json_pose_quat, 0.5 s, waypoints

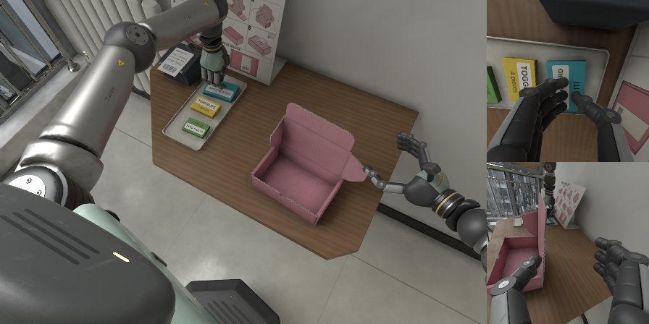R 645 -79 213, 26 93 -26, 95 -19 25, 84, tips 0 -52 145, 23 50 147, 0 50 147, -23 50 147. L 641 502 56, -1 0 -100, 97 23 -1, 4, tips 0 14 145, 23 -8 147, 0 -7 147, -23 -7 147. Base. Camera 171 -116 913, 31 35 -88, 68 -73 -6
{"right": {"position": [0.645, -0.079, 0.213], "rotation": [0.301, -0.562, -0.559, -0.529], "gripper": 0.084, "thumb": [0.000, -0.052, 0.145], "index": [0.023, 0.050, 0.147], "middle": [0.000, 0.050, 0.147], "ring": [-0.023, 0.050, 0.147]}, "left": {"position": [0.641, 0.502, 0.056], "rotation": [0.003, -0.619, -0.785, 0.002], "gripper": 0.004, "thumb": [0.000, 0.014, 0.145], "index": [0.023, -0.008, 0.147], "middle": [0.000, -0.007, 0.147], "ring": [-0.023, -0.007, 0.147]}, "base": [0.000, 0.000, 0.000]}

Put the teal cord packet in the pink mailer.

{"right": {"gripper": 0.085, "thumb": [0.000, -0.051, 0.145], "middle": [0.000, 0.051, 0.147]}, "left": {"position": [0.640, 0.500, 0.058], "rotation": [0.003, -0.616, -0.788, 0.002], "gripper": 0.032, "thumb": [0.000, 0.027, 0.145], "index": [0.023, -0.025, 0.146], "middle": [0.000, -0.025, 0.147], "ring": [-0.023, -0.025, 0.147]}}
